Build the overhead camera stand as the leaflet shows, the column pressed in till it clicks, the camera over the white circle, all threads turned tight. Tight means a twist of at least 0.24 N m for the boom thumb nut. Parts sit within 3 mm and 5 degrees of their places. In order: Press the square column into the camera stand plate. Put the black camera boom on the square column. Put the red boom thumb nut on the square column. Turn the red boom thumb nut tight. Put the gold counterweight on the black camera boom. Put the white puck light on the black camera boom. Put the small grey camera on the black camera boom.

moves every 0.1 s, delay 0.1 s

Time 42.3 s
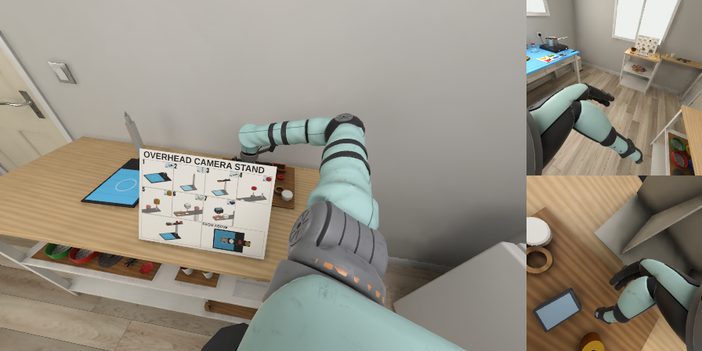C540 R497620389508583555482555419043t513512605i518567605m503567605e553546352 L376529214464565567582488556081t513510603i518411604m503411605e447498134 E440537

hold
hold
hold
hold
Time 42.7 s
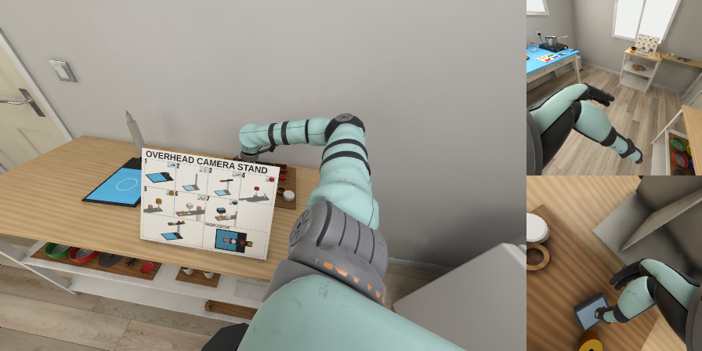C540 R498620389508583555483555418043t513512605i518567605m503567605e555546352 L376530214465565567582487556081t513510603i518411604m503411605e449498133 E440537

hold
hold
hold
R500498503501503502500
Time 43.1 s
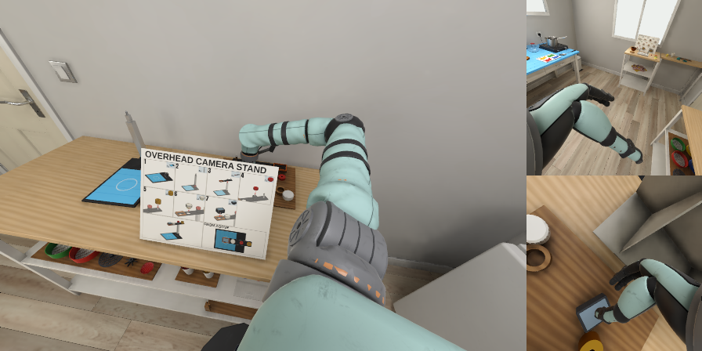C540 R498620389509583555483555418043t513512605i518567605m503567605e555546352 L376530214465565567582487556081t513510603i518411604m503411605e449498133 E440537

R500497508501508505500
R500497515501513509500
R499497520502517512500
R498497524503520514500
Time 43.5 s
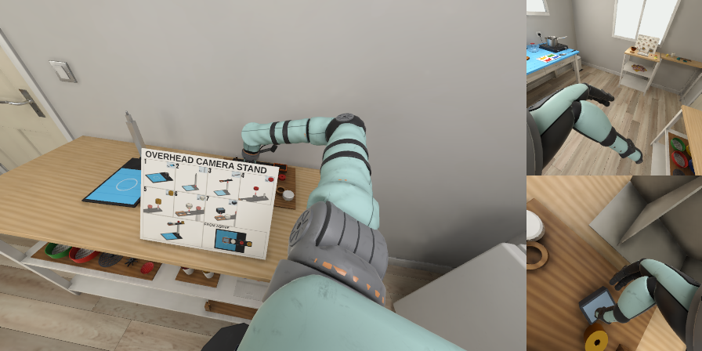C540 R497620396508583554461553425043t513512605i518567605m503567605e555546352 L376530214465565567582487556081t513510603i518411604m503411605e449498133 E440537

R498497526503522515500
R498496527503523516500
R498496527503523516500
R498496527504522515500
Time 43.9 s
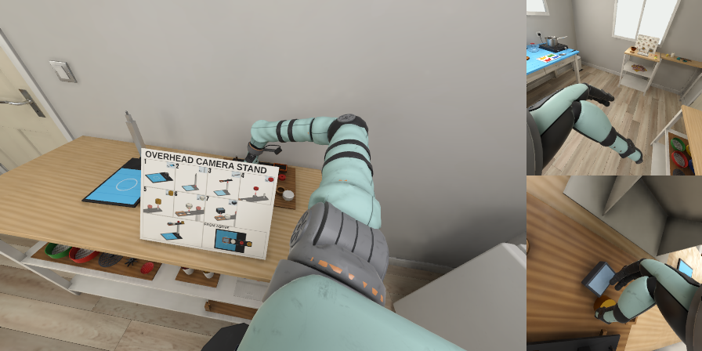C540 R496619406508583555431544443043t513512605i518567605m503567605e556546351 L376530214465565567582487556081t513510603i518411604m503411605e449498133 E440537

R498496526504522515500
R498496526503523516500
R498496527503523516500
R497496527504522516500
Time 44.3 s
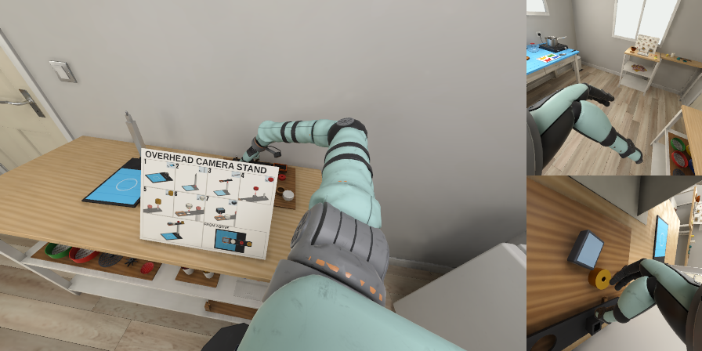C540 R495618420508583555406524477043t513512605i518567605m503567605e556550352 L376530214465565567582487556081t513510603i518411604m503411605e449498133 E440537

R497497526504522515500
R498497523503520513500
R498497518503517511500
R498496512502512509500
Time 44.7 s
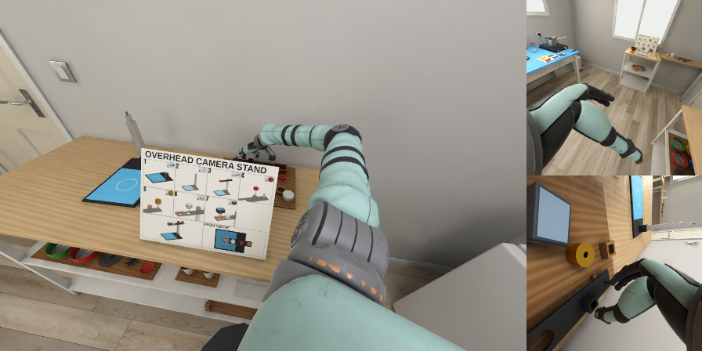C540 R494618431509582556400505508043t513512605i518567605m503567605e555554352 L376530214465565567582487556081t513510603i518411604m503411605e449498133 E440537

R499497507502507505500
R500498502501503502500
hold
hold
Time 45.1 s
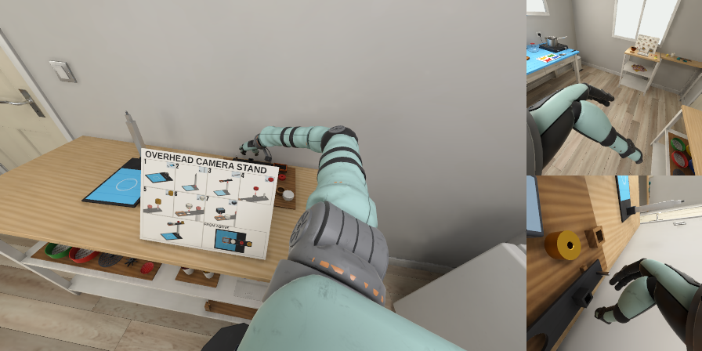C540 R494617433508582556401500514043t513512605i518567605m503567605e554554353 L376530214465565567582487556081t513510603i518411604m503411605e449498133 E440537

R501504501501500500500
R501511504
R501517506
R501521506
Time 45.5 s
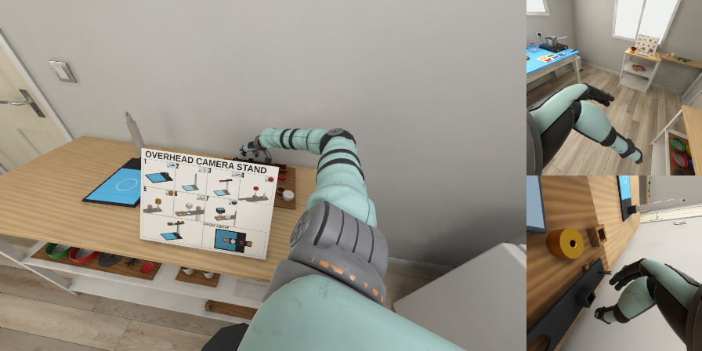C540 R494621435508582557401500514043t513512605i518567605m503567605e553560353 L376530214465565567582487556081t513510603i518411604m503411605e449498133 E440537

R501520506
R501517505t500503500i500497500m500497500
R501511502t500509500i500492500m500492500
R501507501t500512500i500488500m500488500
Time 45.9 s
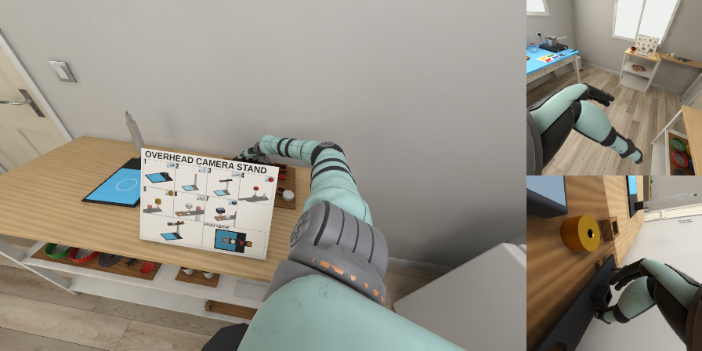C540 R494631437508582557401500514040t513513605i518565605m503566605e549568353 L376530214465565567582487556081t513510603i518411604m503411605e449498133 E440537

Rt500512500i500488500m500488500
Rt500509500i500494500
Rt500505498i500496499m500499499
Rt501513496i500492497m500498498
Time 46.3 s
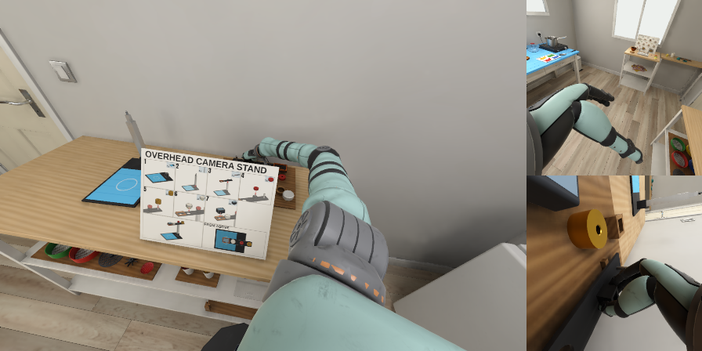C540 R494632438508582557401500514022t513522605i518556606m503556606e549570353 L376530214465565567582487556081t513510603i518411604m503411605e449498133 E440537

Rt502520492i499488495m501495497
hold
Rt502520494i499486496m500492498
hold
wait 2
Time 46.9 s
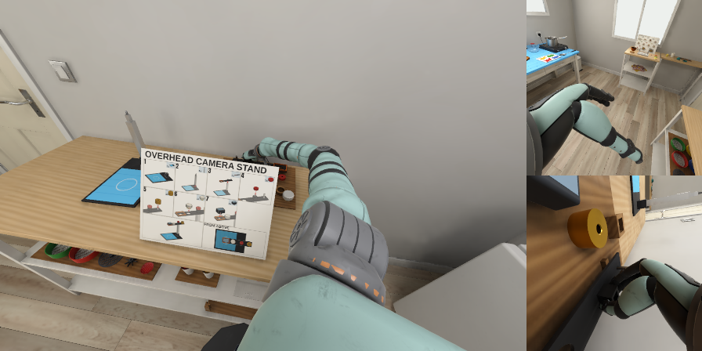C540 R494632438508582557401500514020t513523605i517555605m503555605e549570353 L376530214465565567582487556081t513510603i518411604m503411605e449498133 E440537

hold
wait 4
R501486499e501487502
R500474498e504477502
R499461497500501500500t500521493e507473501
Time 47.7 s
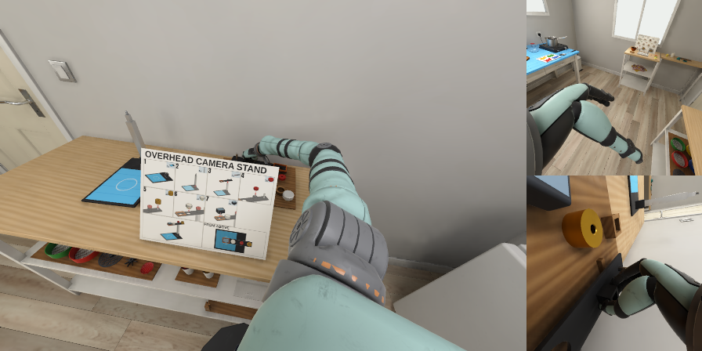C540 R494627438508582557401500514019t515523605i517555605m503554605e550565353 L376530214465565567582488556081t513510603i518411604m503411605e449498133 E440537

R496450496500502500500e506467501
R484447490500505499500m501496498
R473448485499509499500
R465452482499512499500
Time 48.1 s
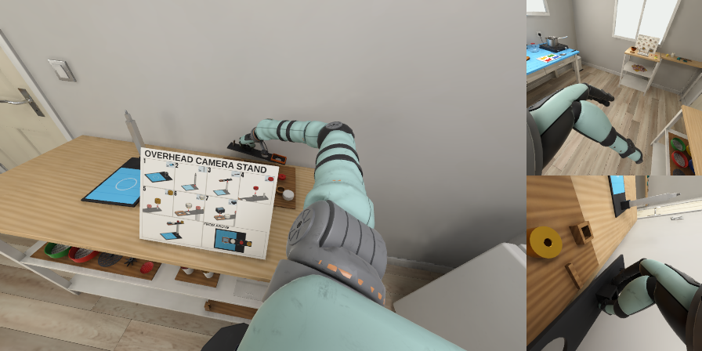C540 R488606435513582556402501522019t515523605i517555605m504554605e550548353 L376529214465565567582487556081t513510603i518411604m503411605e449498133 E440537

R461456480499514499500
R459456480499515499500t498521493m500495498
R460457479499515499500
R463460480500514499500
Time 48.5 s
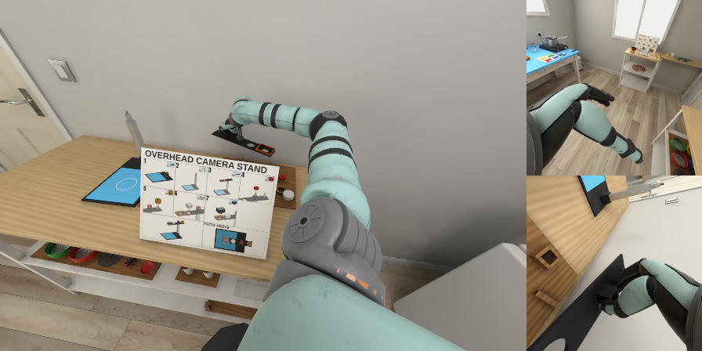C540 R471588426527582550410503543019t514523605i517555605m504554605e542546356 L376529214465565567582488556081t513510603i518411604m503411605e449498133 E440537

R467465483500511500500
R475474487499508500500
R484483490499505499500
R493491494500503499500
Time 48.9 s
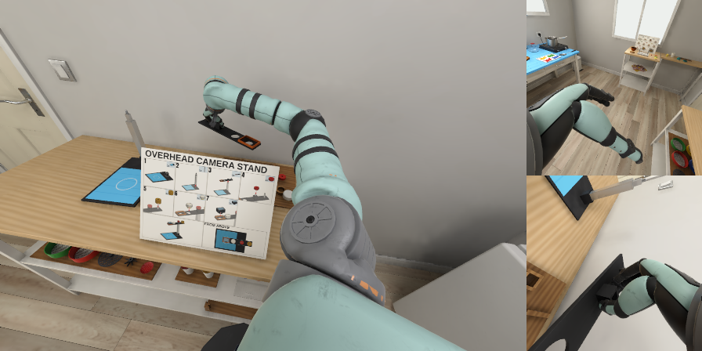C540 R460576421534582546417504555019t514523605i517555605m503554605e531547358 L376529214465565567582487556081t513510603i518411604m503411605e449498133 E440537

R499496497500501500500t497521492
hold
hold
hold
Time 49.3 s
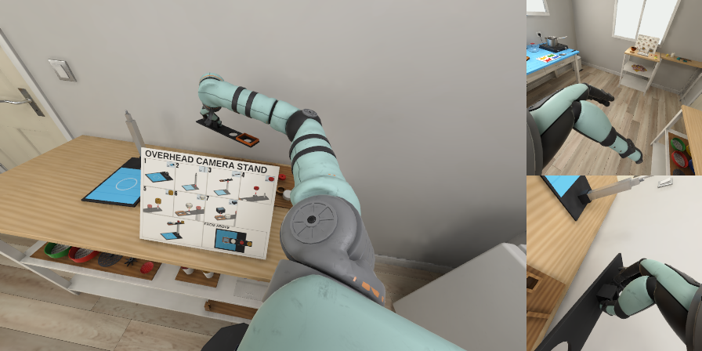C540 R459576421534582546417504555019t512523604i517555605m503555605e530547357 L376529214465565567582487556081t513510603i518411604m503411605e449498133 E440537

hold
R500498498
R500498498
hold
hold
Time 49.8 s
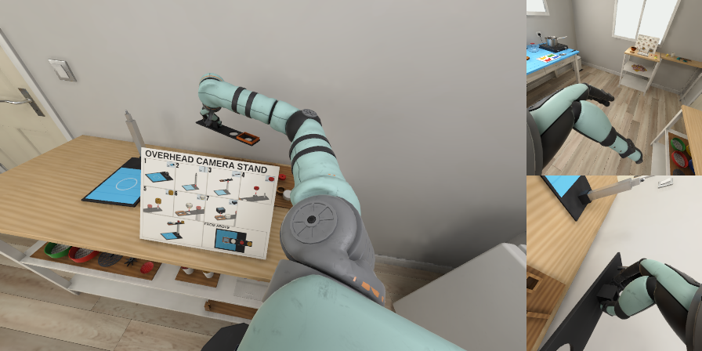C540 R459577421534582546417504555019t512523604i517555605m503555605e530547358 L376529214465565567582487556081t513510603i518411604m503411605e449498133 E440537

hold
Rt500520494 B502502498
B507506495
B512510492
R496498497 B516514489
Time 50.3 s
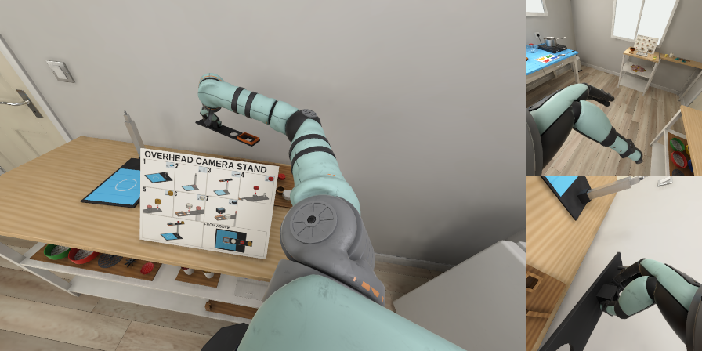C540 R459577421534582546417503555020t512523605i517555605m503555605e529547358 L376529213464565567582488556081t513510603i518411604m503411605e449498133 E440537

B521518486
B526521483
B530525480
B535529477
